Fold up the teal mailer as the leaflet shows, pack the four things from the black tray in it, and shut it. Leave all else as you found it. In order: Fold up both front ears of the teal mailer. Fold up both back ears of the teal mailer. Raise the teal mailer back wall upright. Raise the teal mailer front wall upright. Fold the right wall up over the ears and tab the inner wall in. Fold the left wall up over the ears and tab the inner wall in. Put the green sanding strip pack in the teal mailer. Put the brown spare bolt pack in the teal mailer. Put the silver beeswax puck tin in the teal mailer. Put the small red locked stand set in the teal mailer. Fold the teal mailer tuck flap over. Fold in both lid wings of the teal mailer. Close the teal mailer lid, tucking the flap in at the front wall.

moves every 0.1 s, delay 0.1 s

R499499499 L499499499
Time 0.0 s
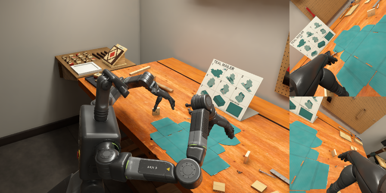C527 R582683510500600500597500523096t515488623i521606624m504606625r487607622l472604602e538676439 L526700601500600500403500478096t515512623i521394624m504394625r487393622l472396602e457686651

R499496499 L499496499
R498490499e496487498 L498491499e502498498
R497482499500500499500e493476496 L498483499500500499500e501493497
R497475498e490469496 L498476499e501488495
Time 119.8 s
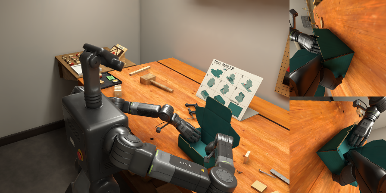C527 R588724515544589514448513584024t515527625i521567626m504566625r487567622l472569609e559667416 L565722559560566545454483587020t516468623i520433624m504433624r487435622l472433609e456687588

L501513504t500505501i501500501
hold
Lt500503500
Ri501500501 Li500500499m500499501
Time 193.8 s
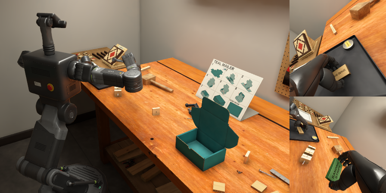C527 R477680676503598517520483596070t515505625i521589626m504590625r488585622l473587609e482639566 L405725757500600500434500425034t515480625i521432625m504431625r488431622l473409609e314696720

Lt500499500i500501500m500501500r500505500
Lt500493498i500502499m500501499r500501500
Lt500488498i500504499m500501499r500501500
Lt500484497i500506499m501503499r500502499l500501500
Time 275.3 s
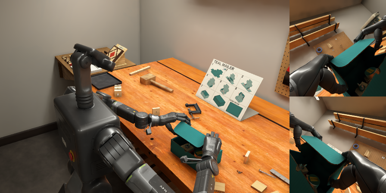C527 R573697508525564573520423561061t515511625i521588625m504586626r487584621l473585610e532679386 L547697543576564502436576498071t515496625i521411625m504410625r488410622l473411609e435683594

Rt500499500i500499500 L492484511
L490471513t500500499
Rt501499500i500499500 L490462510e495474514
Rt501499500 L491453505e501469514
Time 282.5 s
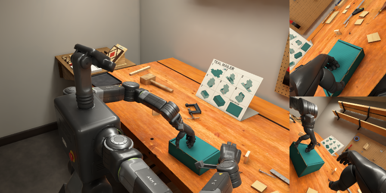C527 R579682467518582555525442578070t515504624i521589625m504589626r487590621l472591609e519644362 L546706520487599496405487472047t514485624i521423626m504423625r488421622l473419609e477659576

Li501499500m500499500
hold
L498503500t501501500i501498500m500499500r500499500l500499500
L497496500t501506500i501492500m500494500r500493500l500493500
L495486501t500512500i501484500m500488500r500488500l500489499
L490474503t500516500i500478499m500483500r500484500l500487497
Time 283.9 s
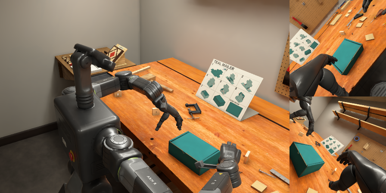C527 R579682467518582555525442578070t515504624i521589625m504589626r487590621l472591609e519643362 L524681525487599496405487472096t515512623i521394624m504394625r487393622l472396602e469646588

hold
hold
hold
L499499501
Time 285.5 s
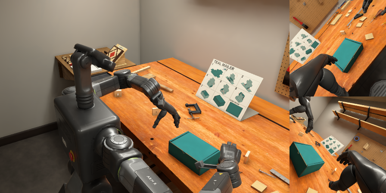C527 R579682467518582555525442578070t515504624i521589625m504589626r487590621l472591609e519643362 L523680525487599496405486472096t515512623i521394624m504394625r487393622l472396602e468645588

done
